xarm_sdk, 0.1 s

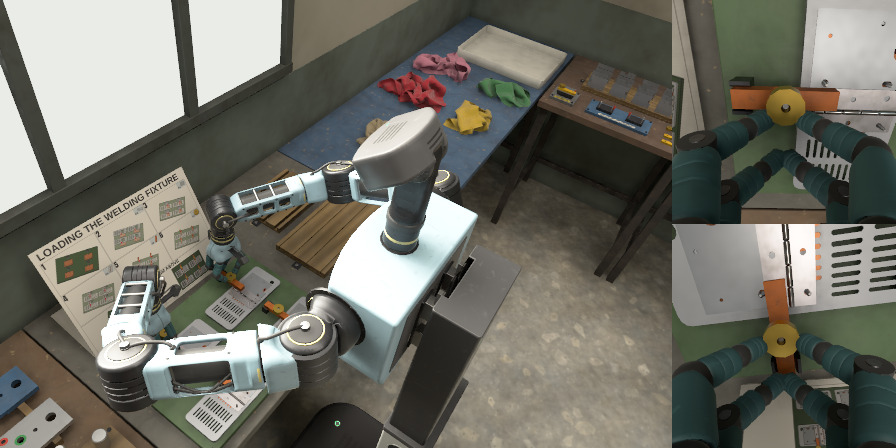R 513 -10 34, 1 0 -100, 12 99 0, 20, tips 16 -20 130, 19 16 130, -19 5 130, -19 -5 130. L 494 246 31, 0 2 -100, -100 -1 0, 14, tips 18 16 130, 19 -15 130, -19 -5 130, -19 5 130. Base. Camera -150 628 1139, 34 -62 -70, -82 -56 10
right.set_servo_cartesian([512.9, -10.1, 34.3, -179.9, 0.5, 172.9])
right.set_gripper_position(151)
right.move_thumb(16.2, -19.6, 130.2)
right.move_index(18.6, 16.5, 130.0)
right.move_middle(-18.6, 4.8, 130.5)
right.move_ring(-18.6, -5.0, 130.4)
left.set_servo_cartesian([494.4, 246.4, 31.3, 179.8, 0.9, -89.4])
left.set_gripper_position(108)
left.move_thumb(18.2, 15.8, 129.6)
left.move_index(18.6, -14.6, 130.0)
left.move_middle(-18.6, -5.0, 129.9)
left.move_ring(-18.6, 4.8, 129.7)
base.move(0.0, 0.0, 0.0)

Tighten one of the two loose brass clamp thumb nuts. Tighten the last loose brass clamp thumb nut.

right.set_servo_cartesian([508.1, -11.4, 34.2, -180.0, 0.0, 172.4])
right.set_gripper_position(123)
right.move_thumb(16.2, -20.6, 130.2)
right.move_index(18.6, 17.5, 130.0)
right.move_middle(-18.6, 5.8, 130.5)
right.move_ring(-18.6, -6.0, 130.4)
left.set_servo_cartesian([494.3, 234.3, 32.9, 179.8, -0.2, -89.9])
left.set_gripper_position(1)
left.move_thumb(18.2, 16.8, 129.5)
left.move_index(18.6, -15.6, 130.0)
left.move_middle(-18.6, -6.0, 129.9)
left.move_ring(-18.6, 5.8, 129.7)
